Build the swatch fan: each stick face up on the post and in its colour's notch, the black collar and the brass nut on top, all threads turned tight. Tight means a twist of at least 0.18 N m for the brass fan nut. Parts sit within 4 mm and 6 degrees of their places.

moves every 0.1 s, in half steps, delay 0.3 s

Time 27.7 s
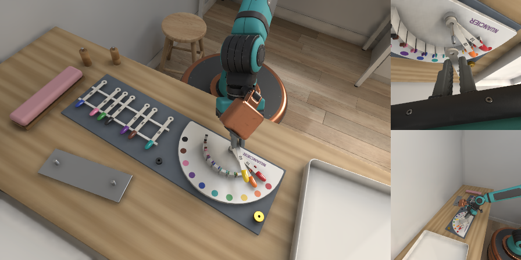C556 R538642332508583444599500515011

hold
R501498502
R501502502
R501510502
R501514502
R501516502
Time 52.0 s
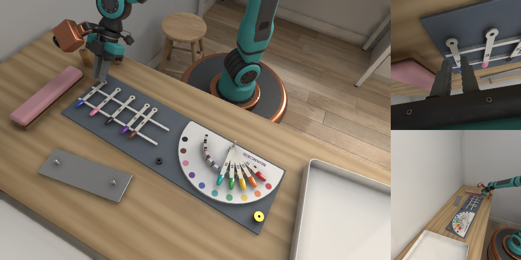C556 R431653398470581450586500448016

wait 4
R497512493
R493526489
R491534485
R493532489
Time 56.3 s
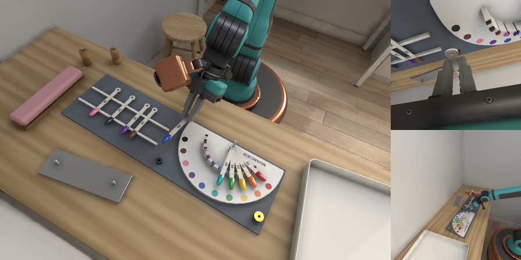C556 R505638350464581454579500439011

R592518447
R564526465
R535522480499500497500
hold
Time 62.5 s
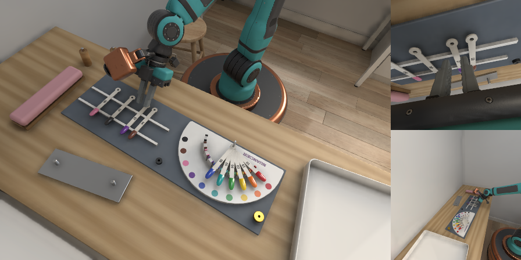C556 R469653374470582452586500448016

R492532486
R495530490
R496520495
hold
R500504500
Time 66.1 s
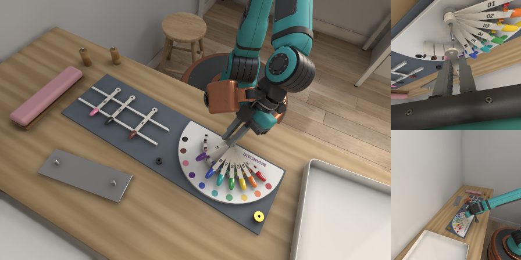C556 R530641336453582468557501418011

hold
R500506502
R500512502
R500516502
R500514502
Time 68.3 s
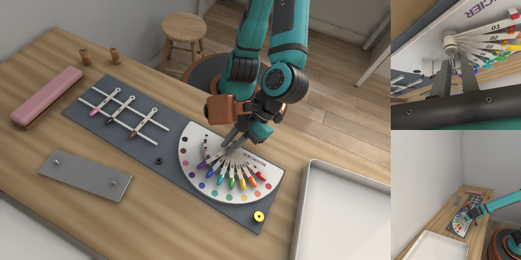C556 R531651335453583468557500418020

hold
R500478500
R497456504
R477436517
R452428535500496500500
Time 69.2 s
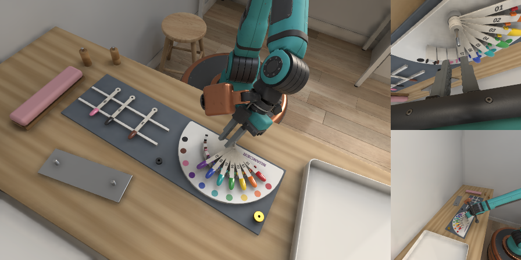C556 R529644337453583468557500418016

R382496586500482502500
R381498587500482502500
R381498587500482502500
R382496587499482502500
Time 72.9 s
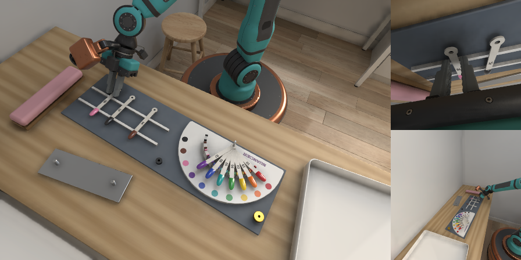C556 R443659388470582451586500448016

hold
hold
hold
hold
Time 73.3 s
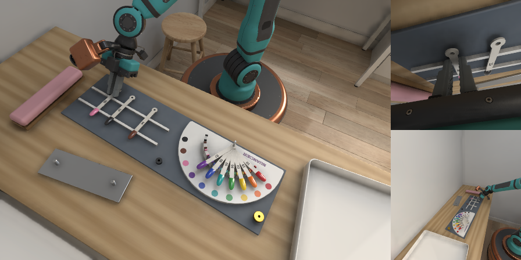C556 R443659387470582451586500448011

hold
R503474502
R506448499500502500500
R520414491500506500500
R539394480500512500500
R568398462499520502500
R595416447499526502500
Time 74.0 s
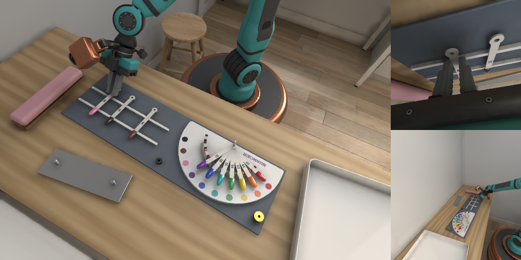C556 R443657387470582451585500448011

R615446434499528502500
R626470429500530500500
R631486426498530499500
R634494426498532499500
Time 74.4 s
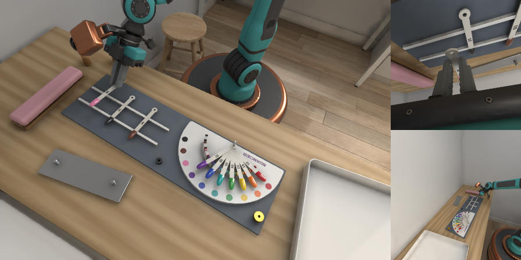C556 R451642383466582454580500441011

R634496425498532499500
R635498425498532499500
R634498426498532499500
R635498425498532500500
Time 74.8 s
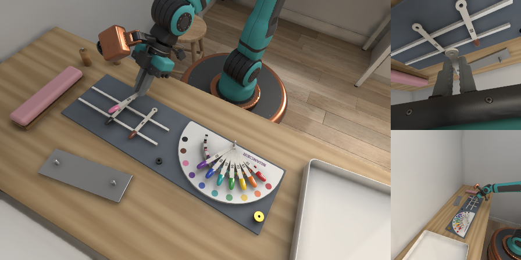C556 R470638371458582460570501428011

R635498426498532498500
R634500426498532498500
R634500427500532498500
R633502427500530498500
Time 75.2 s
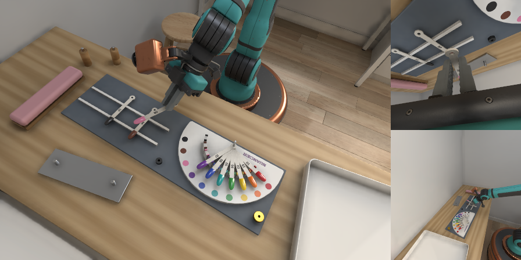C556 R491638359452581468556501417011

R632502428500526498500
R625508432500520498500
R600518446
R570526462
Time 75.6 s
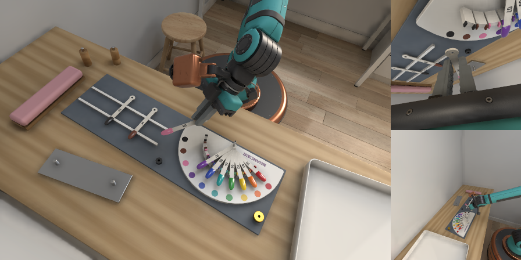C556 R512638348447581476541500409011

R538524479
R517514492
hold
hold
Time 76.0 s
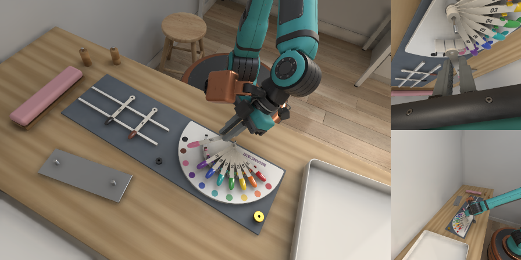C556 R529640338445581480533500406011

hold
hold
R500498502500502500500
R500502502
R498510502
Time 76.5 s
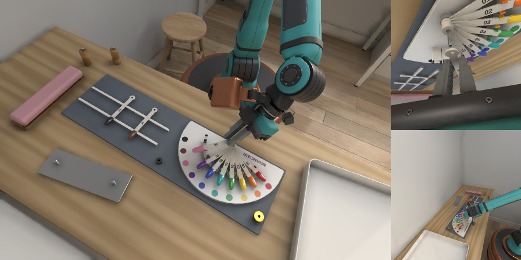C556 R531642337445582480533499406011

R498516502
R498516502
R500514502
R500512502
R500508502
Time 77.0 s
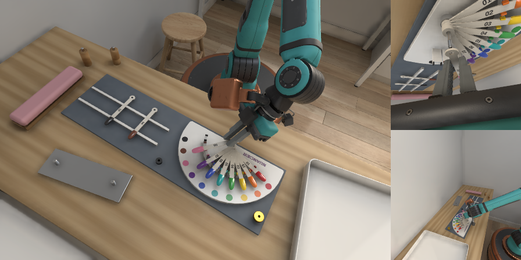C556 R531644337445582481532500405011

hold
hold
hold
hold
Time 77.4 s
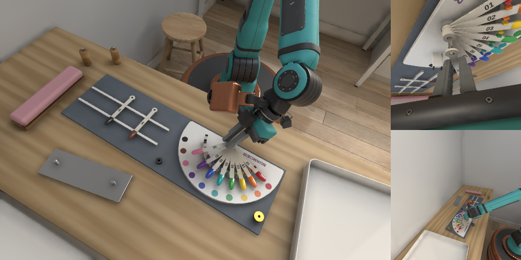C556 R531646337445582481532500405011

hold
R498498502
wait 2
R498506502
R498514502
R498522502
R500522502
R500520500
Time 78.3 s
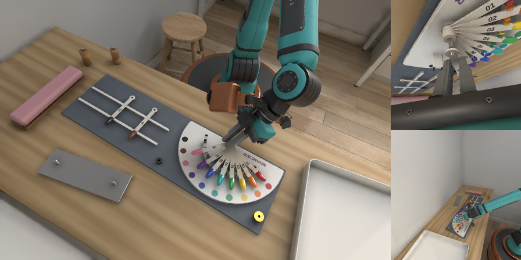C556 R531647337445582481532500405011

R500514500500500500510
R498508502500500500505
hold
hold
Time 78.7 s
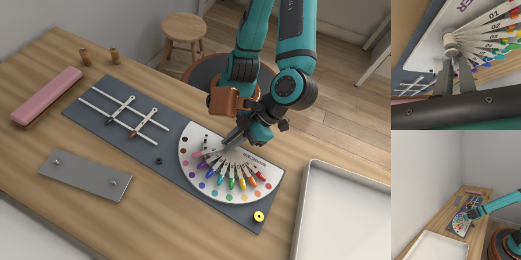C556 R531650337445582481532500405011

R500498502
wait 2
R500478502
R497458505
R480440517500494500500
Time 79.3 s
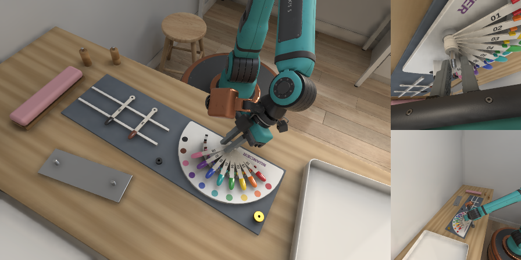C556 R530651337445582481532500405016

R456434534500488500500
R430446554500476500500
R409462569500468500500
R398480578500462500500
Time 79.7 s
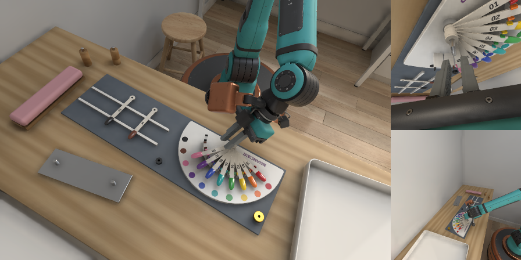C556 R529646338446582481534500406016

R393490583500458500500
R392494584500458500500
R393496584500458500500
R395496582500458502500
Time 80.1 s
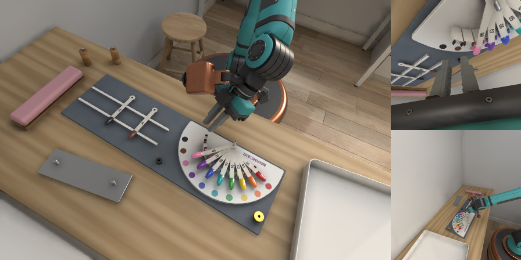C556 R516640348450582472549500413016

R398498579500460502500
R399504574499462502500
R402512569499462502500
R405530556499466502500
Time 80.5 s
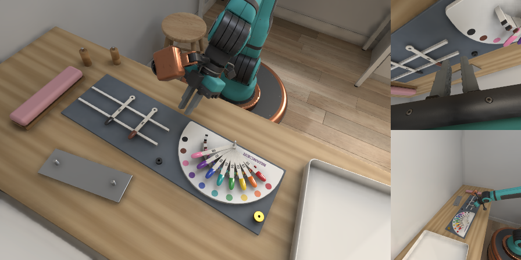C556 R499640361459583462568500426016

R413552538499470502500
R428564517499478502500
R452564500
R472548492
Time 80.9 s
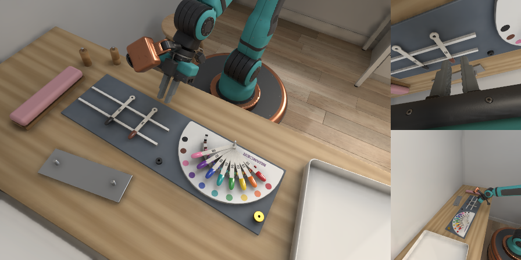C556 R484642371467583454581500441016

hold
hold
hold
hold
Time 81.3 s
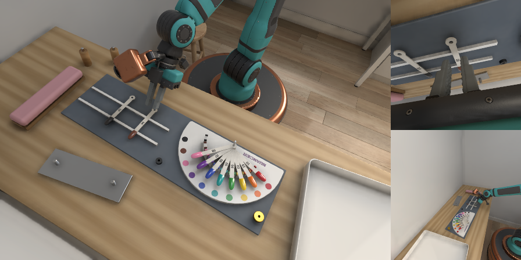C556 R476652371470582452585500448016

R497514493
R492526486
R491534485
R491532487
R497520493
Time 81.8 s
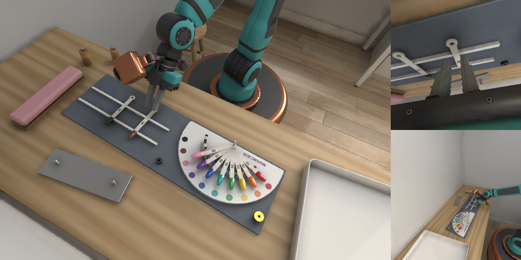C556 R476653371470582452585500448016

R499512497
hold
hold
hold
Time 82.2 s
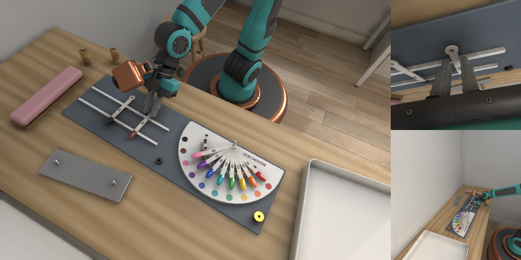C556 R474658368470582452585500448016

R502498501500500500491
hold
hold
hold
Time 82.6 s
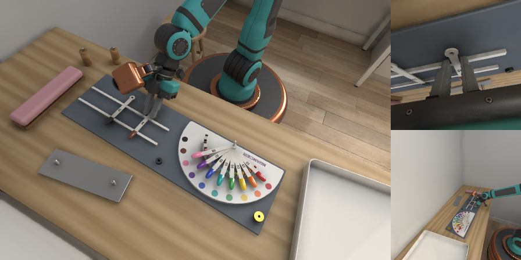C556 R474659368470582452585500448016

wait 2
R501478503
R502454501500502500500
R509424496500510500500
R521406489500522500500
R540408480500532500500
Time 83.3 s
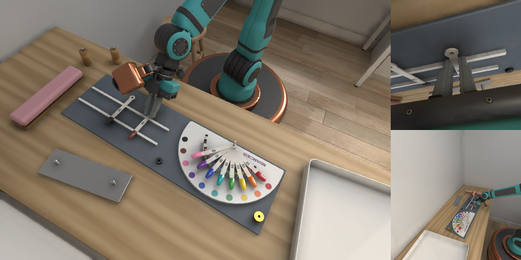C556 R474659368470582452585500448011

R556420470500540500500
R571442463500544500500
R578460458500548500500
R585476456499548502500
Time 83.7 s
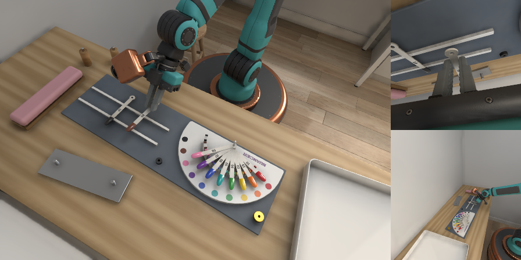C556 R477647367466583455580500440011

R588484454499550502500
R592492452498550501500
R595496453498550500500
R597498453498550500500
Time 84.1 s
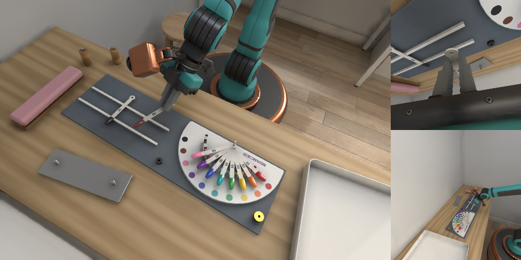C556 R487640361458583463566500425011

R597498452500550500500
R598498454500550500500
R597500453500550500500
R601502453500544498500
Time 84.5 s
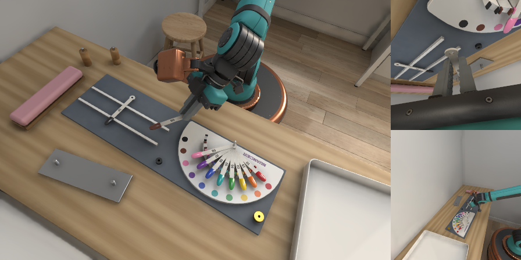C556 R503639353448582477541500409011

R601508452501538498500
R585516458501526497500
R563526470501516497500
R536524483
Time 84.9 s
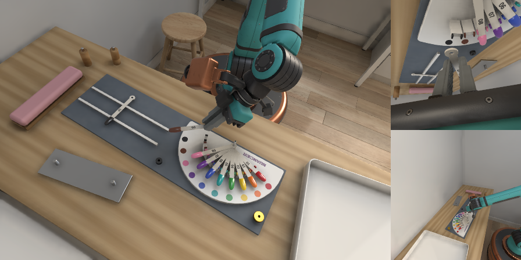C556 R518638345443581491516500401011

hold
hold
hold
hold
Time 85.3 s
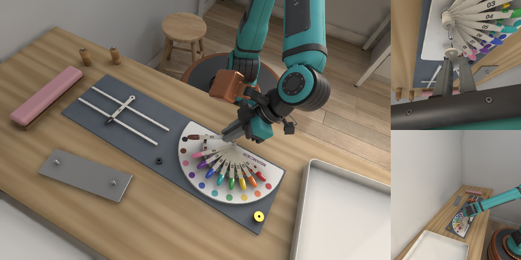C556 R529641340442582498504500400011

R499508503
R501514502
R501518502
R501516502
R499512503
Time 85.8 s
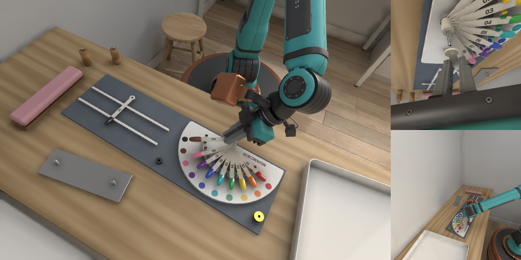C556 R530643339443582498504500400011

R499510503
hold
hold
hold
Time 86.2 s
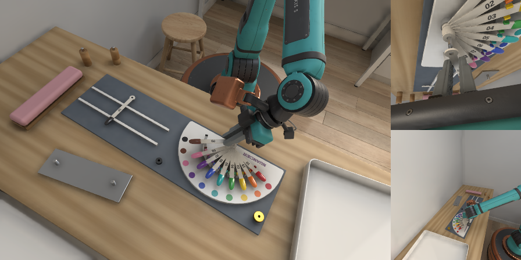C556 R530646339443582498504500400011

hold
R498510501
R498522501
R499526503
R499520503500500500510
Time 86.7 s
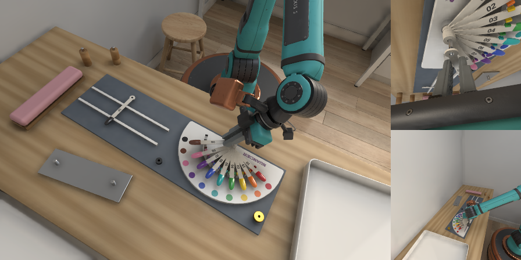C556 R530647339443582498504500400011

R499510503500500500505
hold
hold
hold
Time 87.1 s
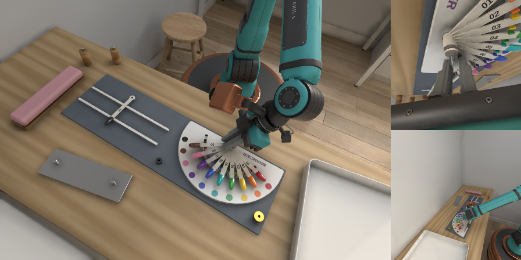C556 R530650339443582498504500400021

hold
R501476502
R495454504
R470438522498492501500
R438438543498484501500
R408452564498470501500
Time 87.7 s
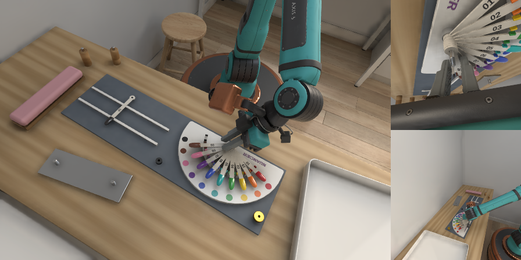C556 R530651339443582498504500400016

R389468578500460500500
R382484584500454500500
R379492584501450502500
R382496585498450502500
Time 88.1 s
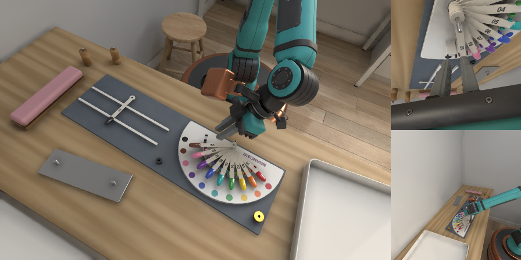C556 R523641344444582494511500401016

R386496583498450502500
R389496580498452502500
R392496578498454502500
R394496575498456504500
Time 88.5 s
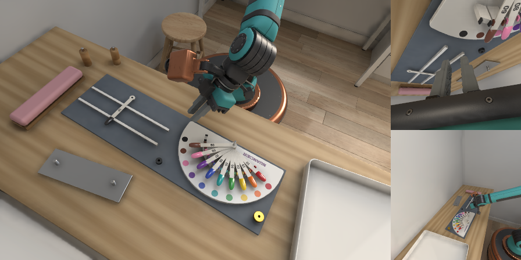C556 R504640356448583480536500407016

R399498571498458504500
R403498568499460504500
R403502566500460502500
R402506565499460502500
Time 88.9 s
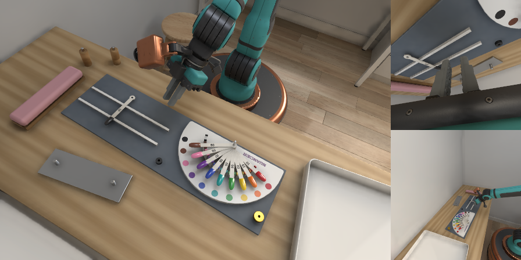C556 R488640368455583467558500419016

R402522557499462502500
R403544542499464502500
R416562524499472502500
R438568506
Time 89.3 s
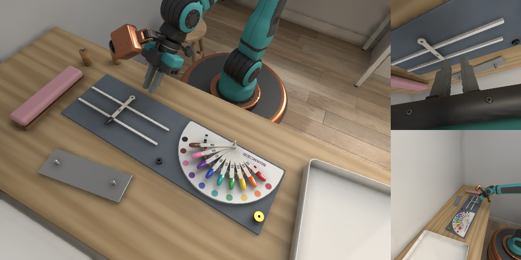C556 R473640379463583458575500434016

R464556495
R485534493
hold
hold
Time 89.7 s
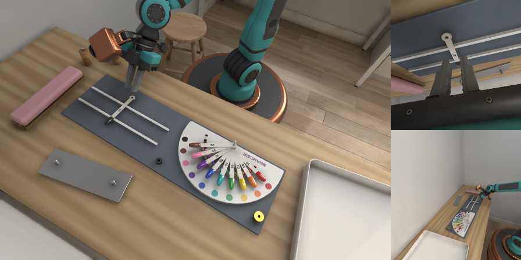C556 R459648383470582451585500447016

hold
hold
hold
hold
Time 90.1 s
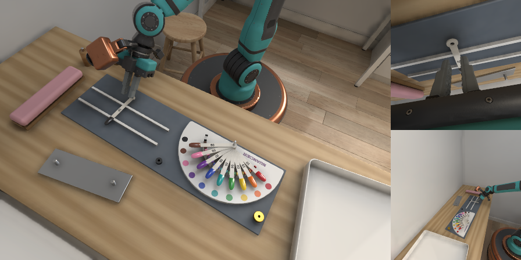C556 R457653382470582451585500448016

hold
R503498499
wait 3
R497510493
R493524489
R492532486500498500500
R493530489
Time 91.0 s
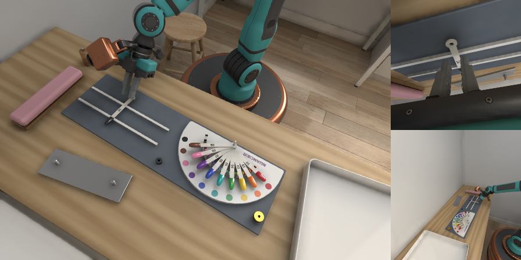C556 R457653382470582451585500448016

R497520493
R499512497
hold
hold
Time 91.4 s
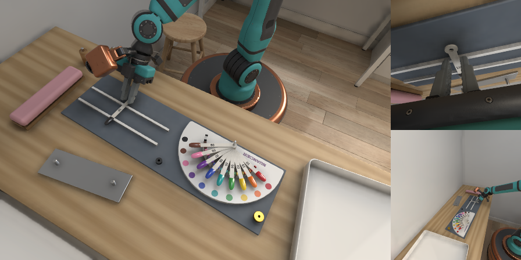C556 R455658380470582451586500448016

hold
R502498501500500500491
hold
hold
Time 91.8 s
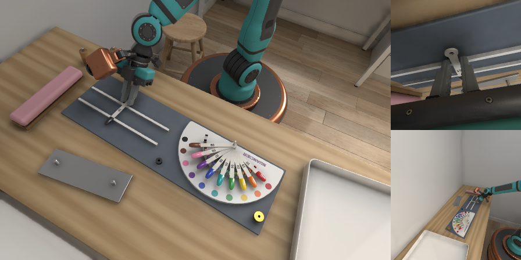C556 R455659380470582451586500448016

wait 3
R502476501
R504452500500502500500
R513420494500510500500
R526402488500522500500
